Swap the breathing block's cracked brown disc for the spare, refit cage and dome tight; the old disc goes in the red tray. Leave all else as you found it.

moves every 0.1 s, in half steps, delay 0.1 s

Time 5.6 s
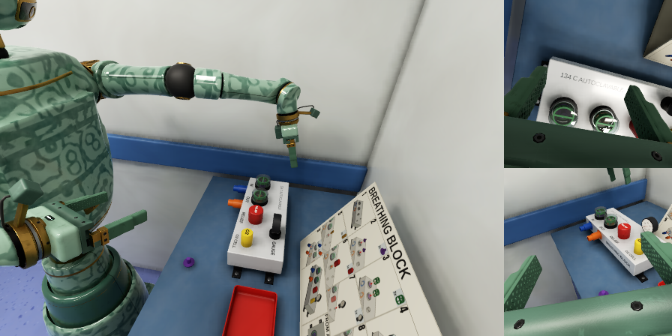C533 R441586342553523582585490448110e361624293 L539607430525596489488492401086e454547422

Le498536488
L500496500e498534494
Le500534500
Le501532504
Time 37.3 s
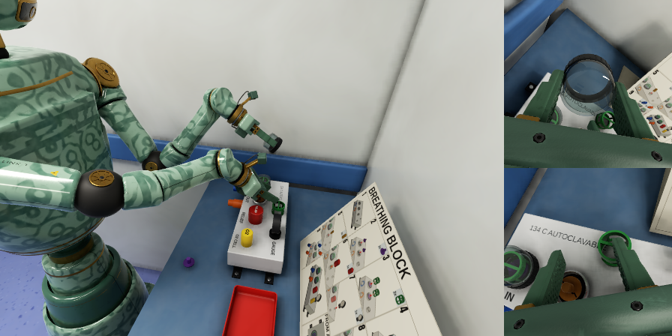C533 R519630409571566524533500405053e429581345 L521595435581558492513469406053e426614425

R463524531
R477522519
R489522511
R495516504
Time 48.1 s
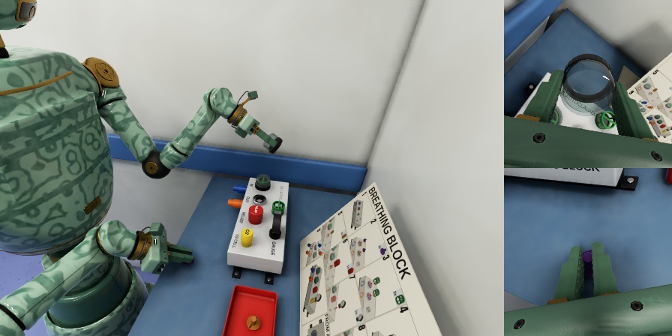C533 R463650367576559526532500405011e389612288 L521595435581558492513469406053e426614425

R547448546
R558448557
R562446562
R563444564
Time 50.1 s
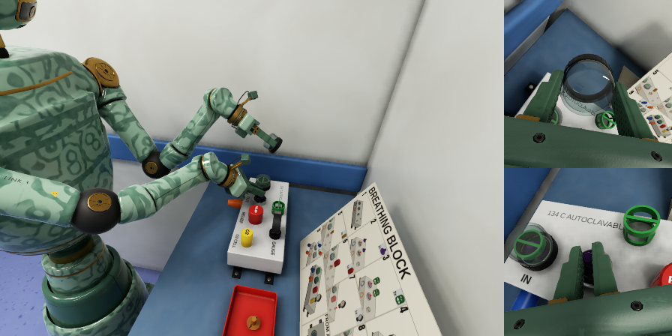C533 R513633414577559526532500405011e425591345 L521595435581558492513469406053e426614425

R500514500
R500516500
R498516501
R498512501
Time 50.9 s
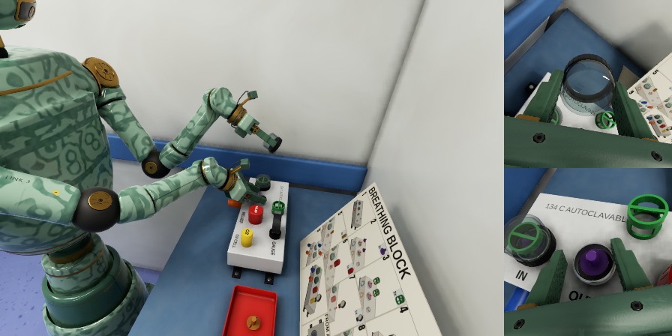C533 R513636415577558526533500405052e424592347 L520595436581558492513469406053e426614426

hold
hold
hold
R505490492
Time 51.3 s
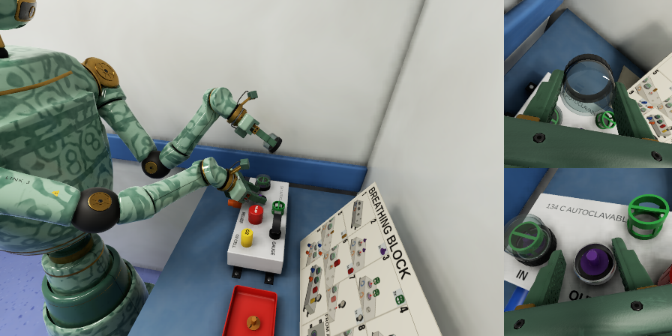C533 R513636415577558527533500406052e424593346 L521595436581558492513469406053e426614425

R510474488499502503500
R523464481500500504500
R535470468498500505507
R545480460497500508500
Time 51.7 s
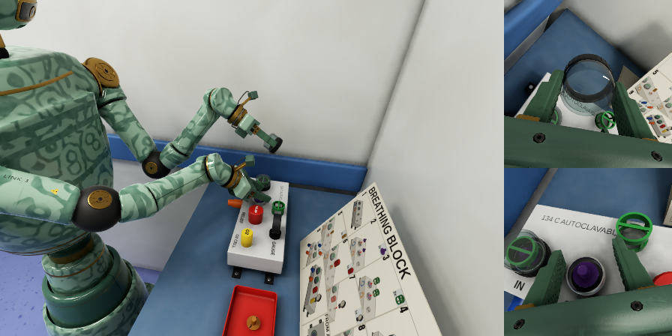C533 R518631410575561526533500405060e426588345 L521595435581558492513469406053e426614425

R548490456497500510500
R540496464498500507500
R529498474498500505500
R516500485
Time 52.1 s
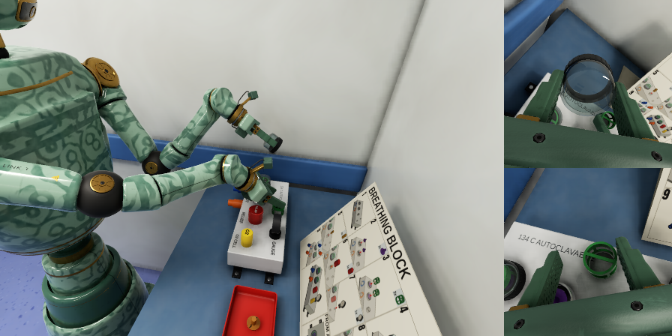C533 R527630402571566525533500405060e429581349 L521595435581558492513469406053e426614425

hold
hold
hold
R497510499
R497520499
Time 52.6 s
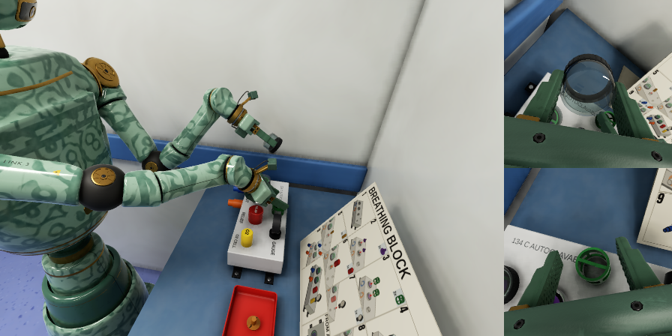C533 R527630402571566525533500405060e428581350 L521595435581558492513469406053e426614425

R498524501
R500522500
R499516498
R498508501
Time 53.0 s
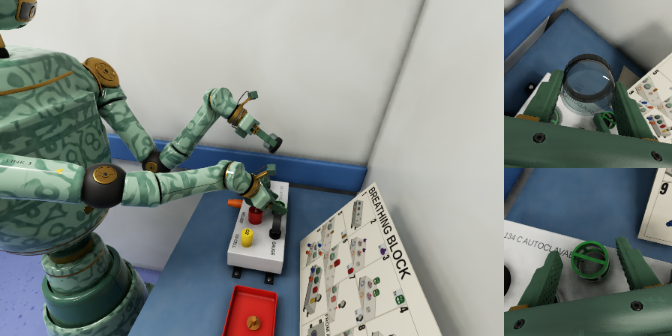C533 R527636402571566525533500405060e427581353 L521595436581558492513469406053e426614425

hold
hold
R499498498500500500476
hold
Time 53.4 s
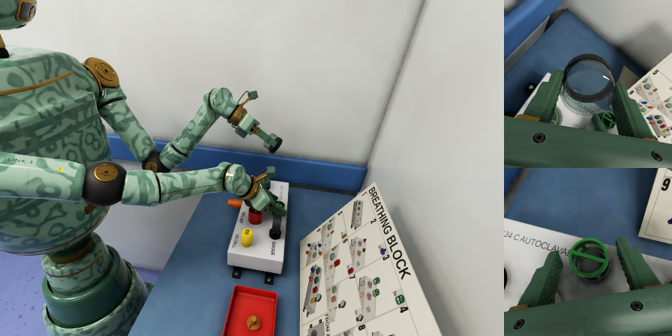C533 R527636402571566525533500405060e427581354 L521595435581558492513469406053e426614425

hold
R498500501
hold
R498500501500500500496
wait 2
R500486500
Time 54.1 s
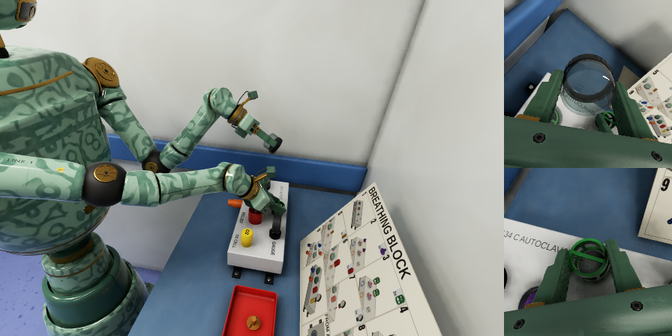C533 R527636402571566525533500405039e427581354 L521595435581558492513469406053e426614425

R498472501
R491462505
R485460512
R472470523
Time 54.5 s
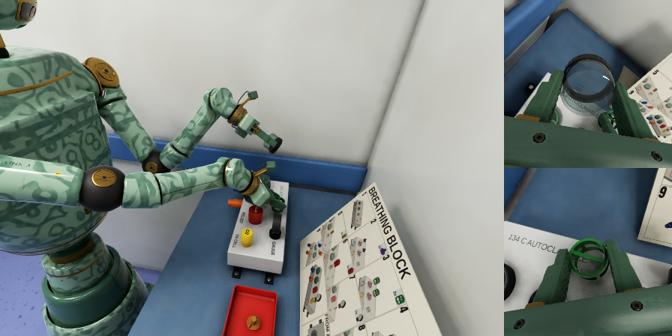C533 R526630403571566524533500405039e429581347 L521595435581558492513469406053e426614425

R460482535
R455492539
R457498540
R463508533
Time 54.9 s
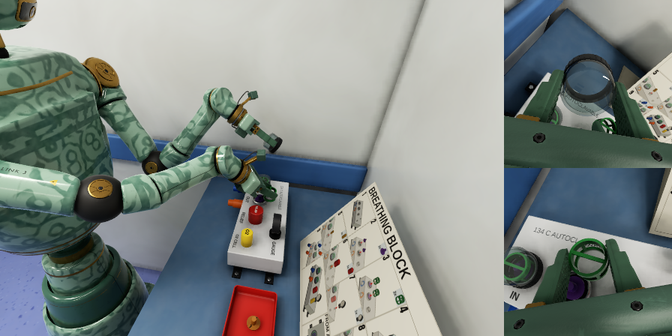C533 R518627410571566524533500405039e428585345 L521595435581558492513469406053e426614425

R471518526
R482524515
R493524505
hold
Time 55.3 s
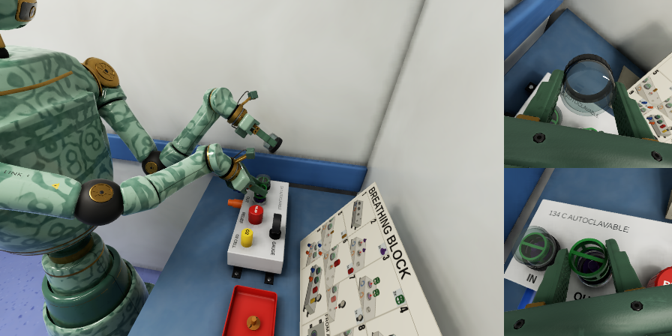C533 R513631415571566525533500405039e426588347 L521595435581558492513469406053e426614425

R500502500
hold
hold
R499508498
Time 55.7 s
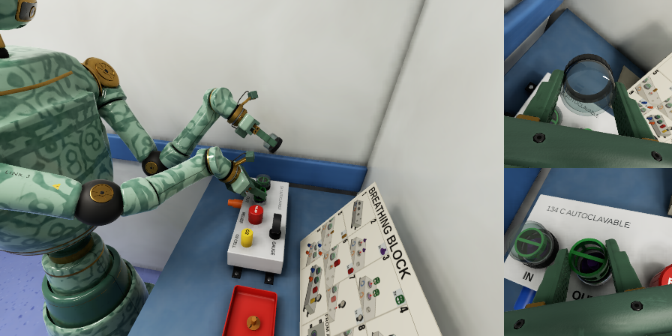C533 R513632415571566525533500405039e426588347 L521595435581558492513469406053e426614425

R501516497
R500518500
R498516501
R498512501
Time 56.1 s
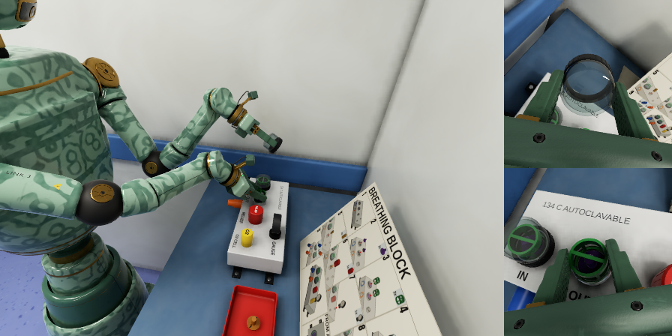C533 R513636414571566525533500405039e425589348 L521595435581558492513469406053e426614425

R500506500500500500514
hold
hold
R498500501
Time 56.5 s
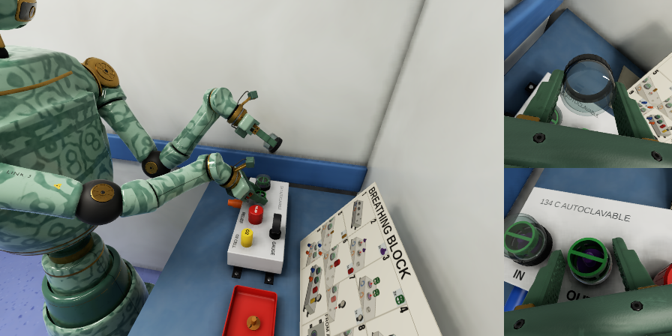C533 R513637414571566525533500405053e425589349 L521596435581558492513469406053e426614425

hold
hold
hold
R500486500
R497472499
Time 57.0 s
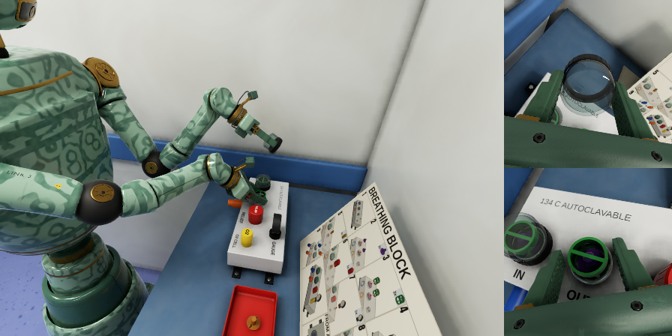C533 R513636414571566524533500405053e425589348 L521595435581558492513469406053e426614425

R493460494
R485454484501496497506
R469458465500492496500
R454464447502488495511 L499500498
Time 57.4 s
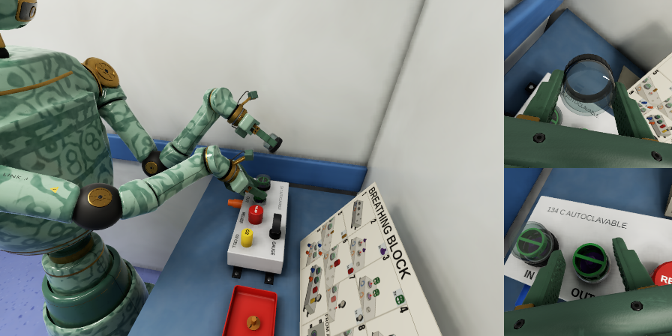C533 R511628412572565526535500406059e426590338 L521595436581558492513469406053e426614425

R445470440502486495500 L500508494500492506500
R442474437502484495506 L498518490501484513500
R442480437503484497500 L496524484501478519500
R441482435502484495505 L495530482500474523500e507486480
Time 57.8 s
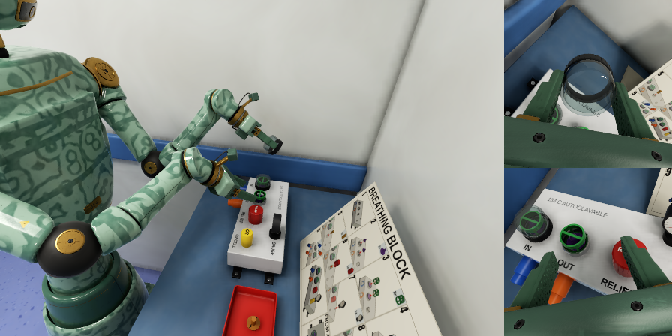C533 R499621399571561535544500410070e423594315 L521598434577563498522471407053e427612422

R442488438502484495500 L495532481501474525500e515490501
R446494443502484495500 L494532479501474525500e519486506
R458498456501488497500 L491534478498476529500e521478494
R472500472502492499500 L488532475495482532500e525474499
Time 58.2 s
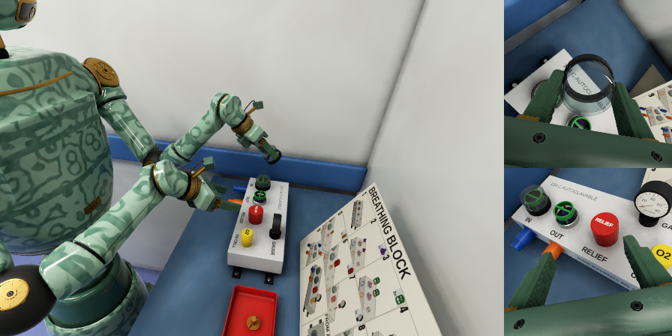C533 R487619386569558544554499416075e415595297 L520606430562577513546478414053e430609421

R487502488 L487530473493486533500e530476510
R497500497 L486528475491490533500e529472504
L483528472487494535500e526470495
L482524468486496535500
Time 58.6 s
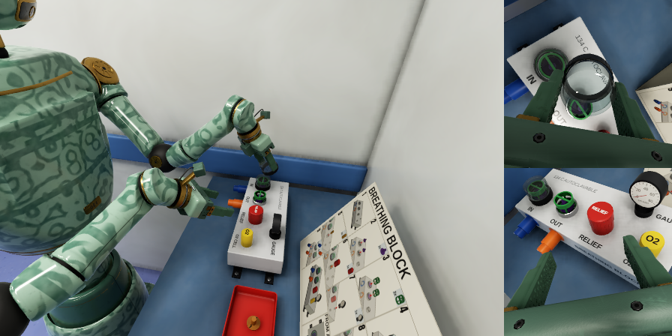C533 R484619383568558546556500417075e414594294 L517613424540591514559487420053e436603421

L482522468485498534500
L480522471484500532500
L482528475486498531500
L485534478490496530500e517474494
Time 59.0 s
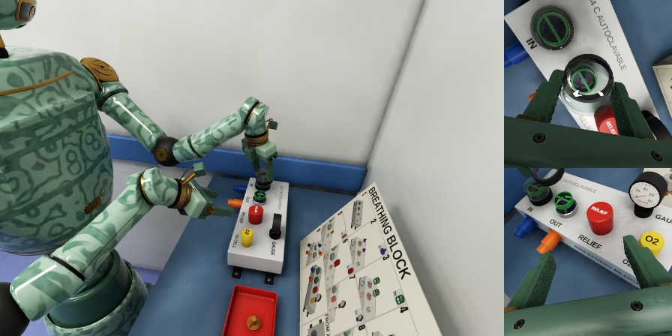C533 R484619383568558546556500417075e414594294 L512619416512599503563494423053e441596420

L493538488493494520500
L498540494497492510500
L498538501500492504500
L498530501501492504500
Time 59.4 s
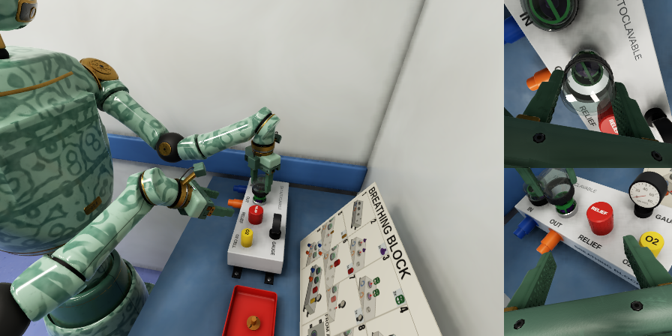C533 R485619383568558546556500417075e414595294 L511627414501600500567499426053e442595420

L500516500
hold
hold
hold
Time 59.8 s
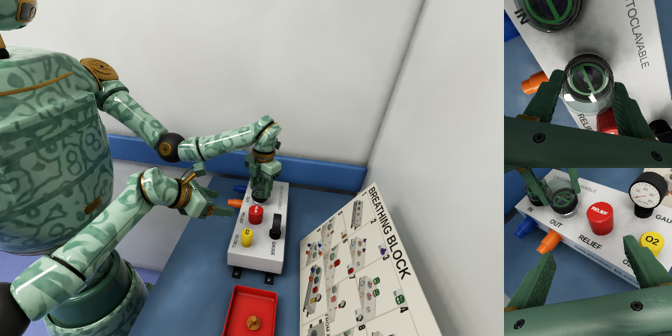C533 R484619383568558546556500417075e414595294 L512630415500600500569500428053e442595420

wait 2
L498506501498502501500
L498514501498504501500
L500516500500504500500
L500514500
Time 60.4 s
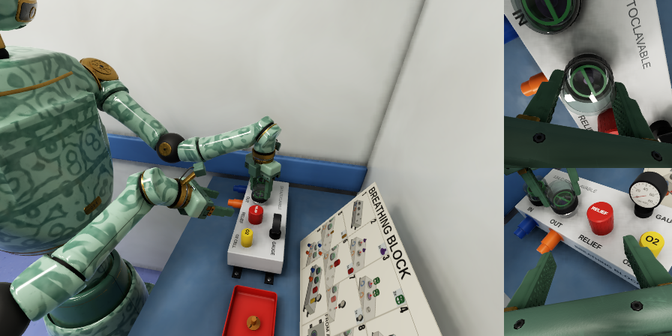C533 R484619383568558546556500417075e414595294 L512632415499600500568500427053e442595420

L497512499
L497508499
hold
hold
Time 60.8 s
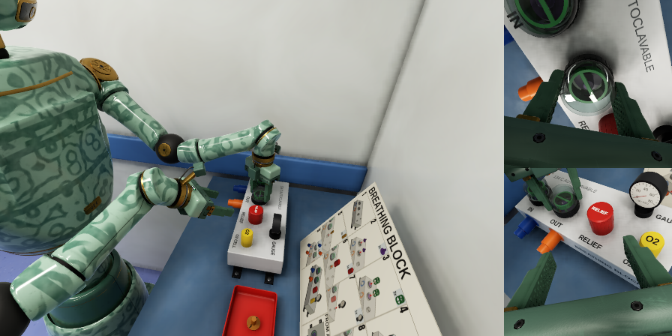C533 R484619383568558546556500417075e414595294 L512634415500600500568500426053e441596420

L500504500500528500500
L500504500500558500500
L500504500500582500500e499506513
L500504500500602500500
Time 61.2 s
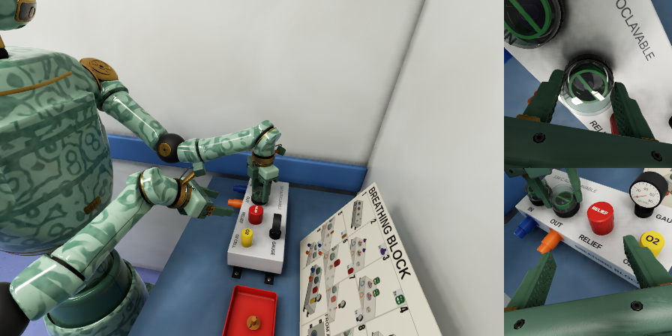C533 R484619383568557546556500417075e414595294 L512634415499600500535500406053e442596422

L500504500501610497500
L499504498501610497500e501510519
L499504498502610499500
L499504498502612499500
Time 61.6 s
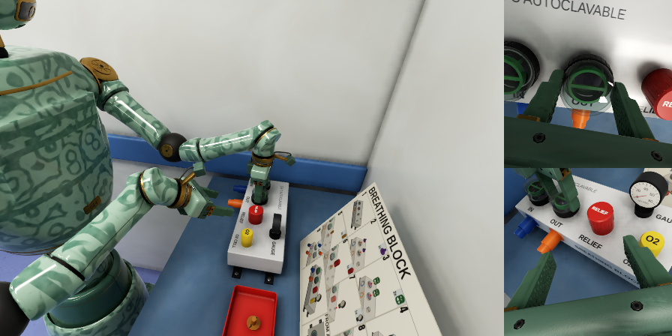C533 R484619383568558546556500417075e414594294 L512634415500600500455500411053e442597426

L499504498502610499500
L499504498502610499500e503510525
L499504498501610497500
L499504498501608497500
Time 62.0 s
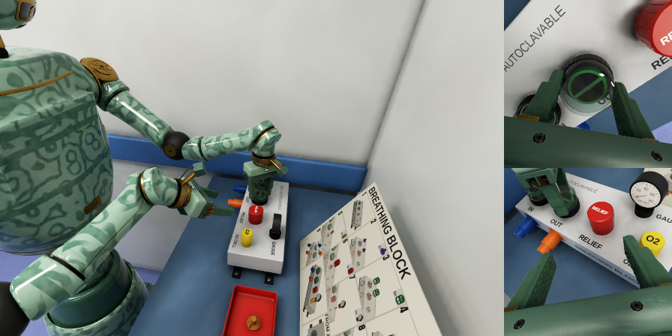C533 R484619383568558546556500417075e414595294 L512634415499600500404499473053e444598431

L499504498501610497500e504504526
L499504498501610497500
L499504498501612497500
L499504498501610497500
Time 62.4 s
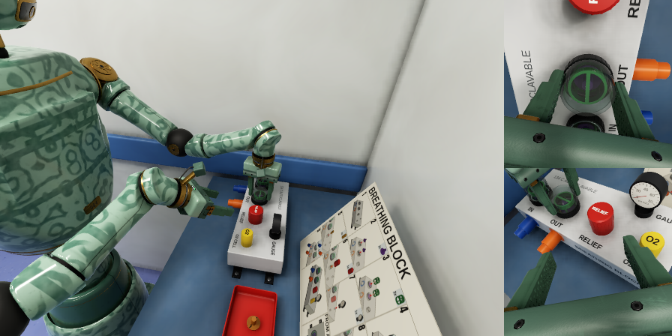C533 R484619383568558546556500417075e414594294 L512635415499600500415499553053e445598436

L499504498499610498500e504502528
L499504496499610498500
L499504498499612498500
L499504498499610498500e497504510
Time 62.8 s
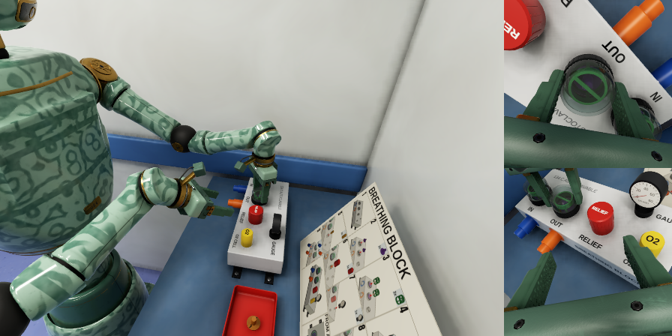C533 R484619383568558546556500417075e414595294 L512635415499600500482499598053e447597442

L499504498499610498500e495506498
L499504498499610498500e494508496
L499504498499610498500e496506500
L499504498499610498500e496506500
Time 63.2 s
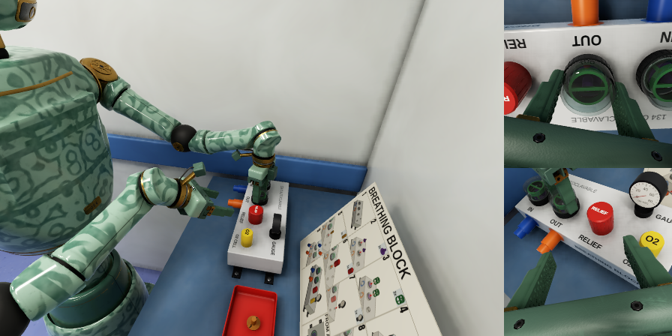C533 R484619383568558546556500417075e414595294 L512635415500600501560500580053e447597441

L499504498499610498500e496504500
L499504498499610498500e496504500
L499504498499610498500e497506499
L499504498499610498500e497506499
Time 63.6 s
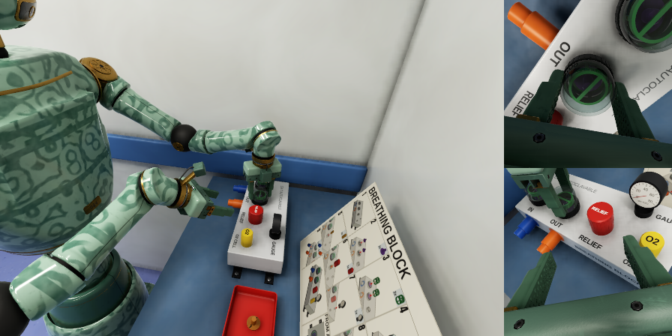C533 R484619383568558546556500417075e414595294 L512635415500600500600500509053e447597441

L499504498499610498500
L499504498499608498500
L499504498499590498500
L497504499500570500500
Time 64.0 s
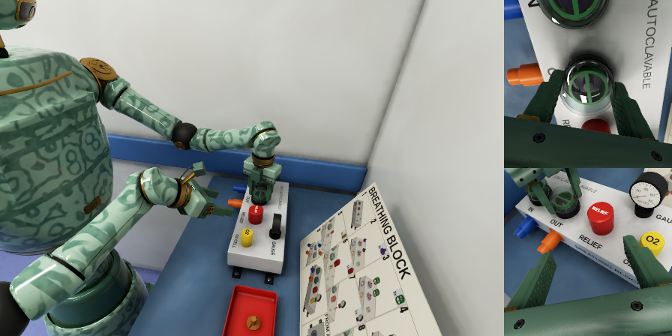C533 R484619383568558546556500417075e414594294 L512635415500600500578501437053e448596444

L497504499500542500500
L499504498500520500500
hold
hold
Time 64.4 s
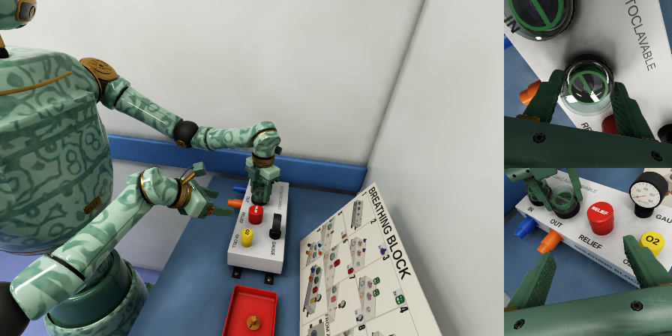C533 R484619383568558546556500417075e414594294 L512635415500600500564501423053e448595445

hold
L500500500
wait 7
L500500500500500500516
L500502500
L500504500
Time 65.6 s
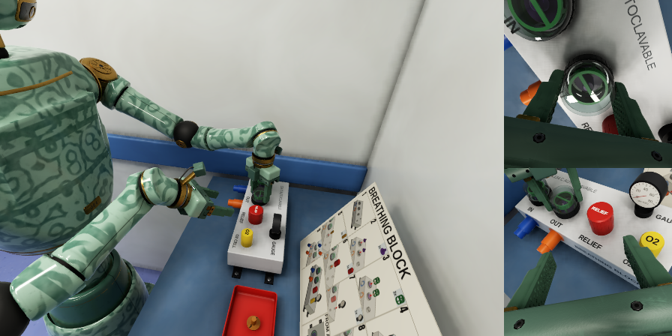C533 R484619383568558546556500417075e414594294 L512635415499600500564501423069e448595445

L498502501499502498500
L497500499499496498500
L498498501498470501500
L500500500498442501500
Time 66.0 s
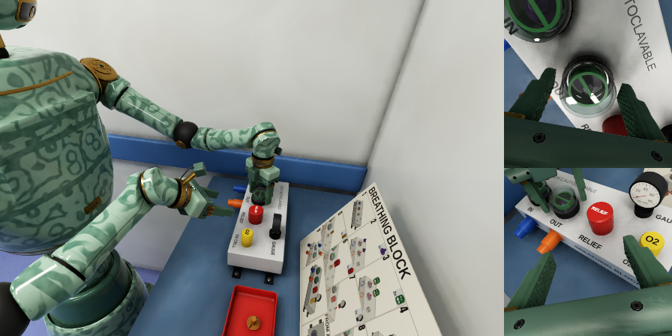C533 R484619383568558546556500417075e414594294 L512636415500600500567500426069e448596445

L500500500500418500500
L498498501500400500500
L498498501500394500500
L500500500500392500500
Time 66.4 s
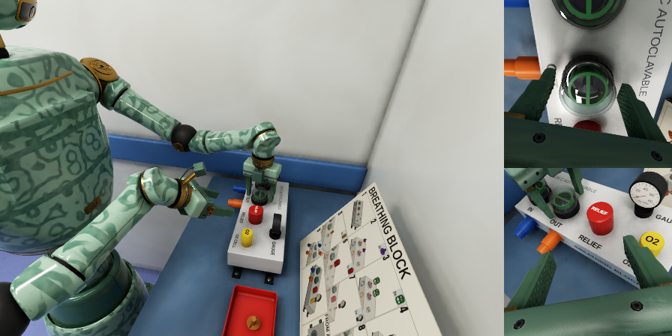C533 R484619383568558546556500417075e414594294 L512635415500600499598500483069e446598440

L500500500500392500500
L500498500500392500500
L498498501500392500500e494502479
L498500501500392500500
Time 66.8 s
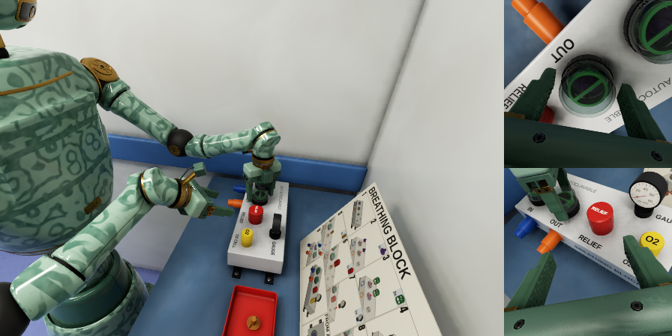C533 R484619383568558546556500417075e414594294 L512636415500600500579500561069e444599434

L500500500500392500500
L499500498500390500500
L500498500500392500500
L498498501500394500500e495498482
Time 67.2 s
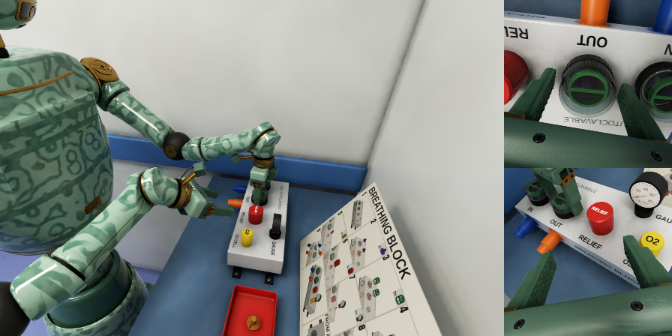C533 R484619383568558546556500417075e414594294 L512636415500600500508500600069e443599428

L498498501500392500500
L500498500500392500500
L500498500500392500500
L498500501500392500500
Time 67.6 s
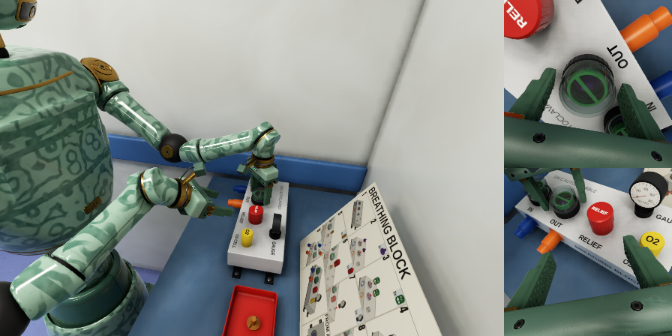C533 R484619383568558546556500417075e414594294 L512635415500600500432500574069e442597424

L498500501500392500500e498496488
L500498500500394500500
L500500500500392500500
L498500501498390501500
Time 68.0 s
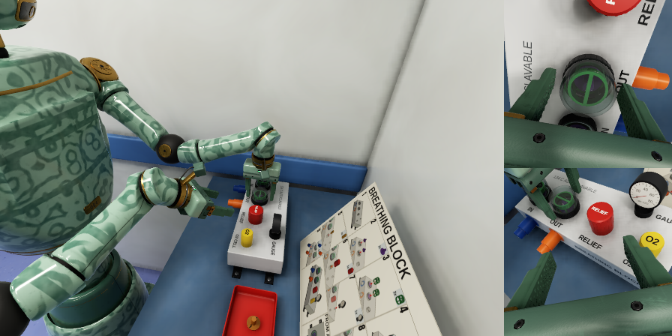C533 R484619383568558546556500417075e414594294 L512636415500600500400500500069e441596420

L498498501500392500500
L500498500500394500500e500496494
L500498500500392500500
L500498500498392501500
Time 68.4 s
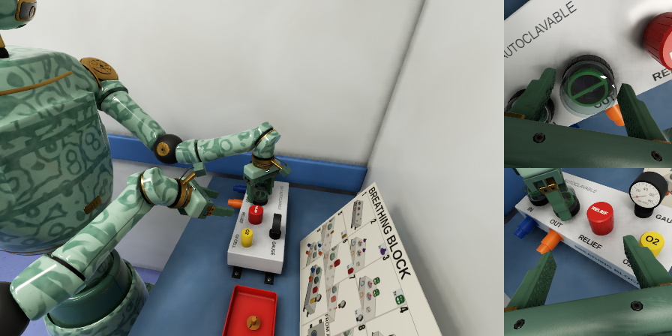C533 R484619383568558546556500417075e414594294 L512636415500600500433500426069e441595418

L498500501498392501500
L497500499500392500500e500504504
L500498500500392500500
L498500501498398501500e501502502
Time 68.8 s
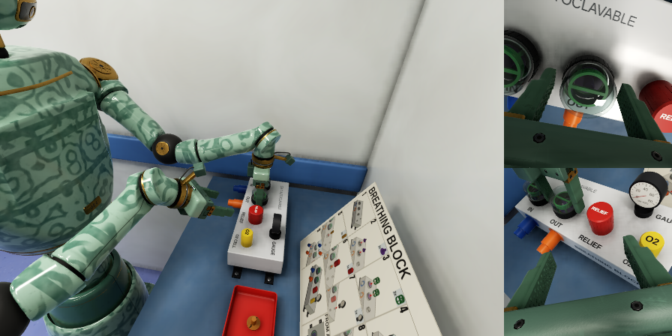C533 R484619383568558546556500417075e414594294 L512636415500600500509500400069e441595418

L499498498498412501500
L500500500500434500500
L500500500500462500500
L498498501500484500500
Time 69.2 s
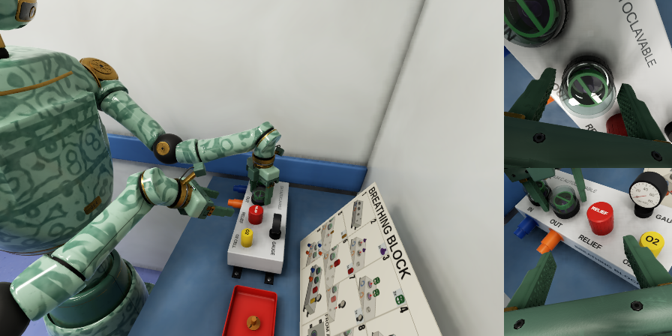C533 R484619383568558546556500417075e414594294 L512636415500600500565500424069e441594417

hold
hold
L500500500500500500460
L500500500500500500460
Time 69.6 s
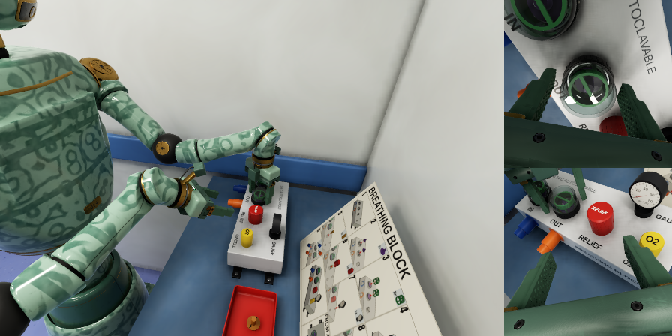C533 R484619383568558546556500417075e414594294 L512636415499600500567500425053e441594417

L498498501500500500460
L498498501500500500490
L498498501500500500490
L498498501500516500490
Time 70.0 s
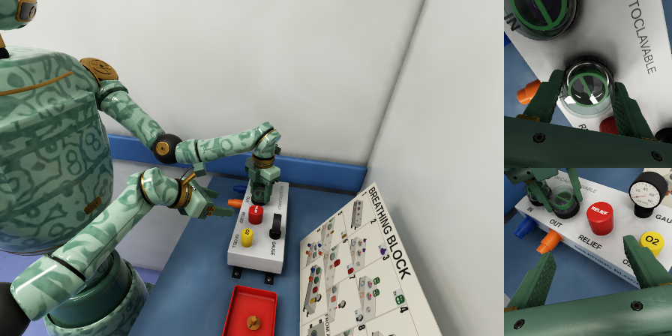C533 R485619383567558546556500417075e414595294 L512636415500600500567500426053e441594417

L500498500500542500500
L500500500500572500500
L498500501500594500500e501508513
L498500501502606499500
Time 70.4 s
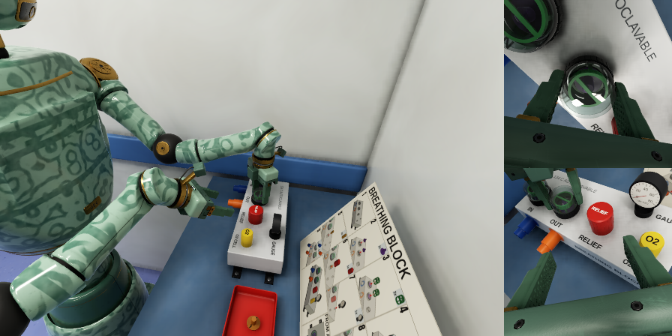C533 R484619383568558546556500417075e414595294 L512636415499600500532500405053e441595418

L498500501502608499500
L498500501501608497500
L499498503501610497500e501508515
L499498503501610497500
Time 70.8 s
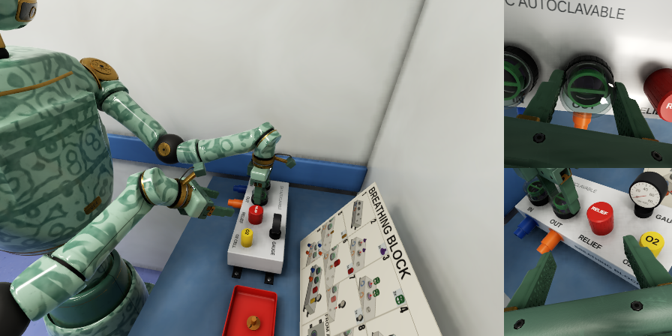C533 R485619383568558546556500417075e414594294 L512636415499600500452500412053e441596421

L501498502501608497500
L501498502501606497500
L501498502501608497500e503510518
L501498502501608497500
